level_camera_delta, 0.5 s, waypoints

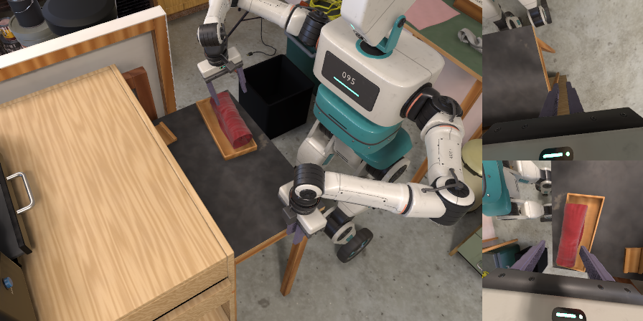R -31 922 951, 20 98 9, -89 22 -40, 89. L 145 938 446, 0 100 0, 50 0 -87, 20. Base. Camera 1064, 0 81 59, 100 -1 0

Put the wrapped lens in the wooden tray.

done
